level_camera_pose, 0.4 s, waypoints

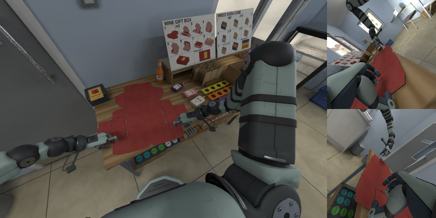R 92 532 294, -30 95 -1, -95 -30 -7, 28, tips 13 11 91, 13 67 91, 5 37 62, -9 34 55. L -257 533 195, 26 95 15, -84 30 -45, 29, tips 13 -11 91, 13 -67 91, 5 -37 63, -8 -33 55. Base. Camera 1368, 0 79 62, 100 0 0
R523633323470595499405470493028t500500500i500500500m500500500r500500500 L436633299526595515416530455029t500500500i500500500m500500500r500500500 B500500500

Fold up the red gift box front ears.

R524639327485599500401485492028 L435639302513599508413515453029t500500499i500501500m500501500r500500501
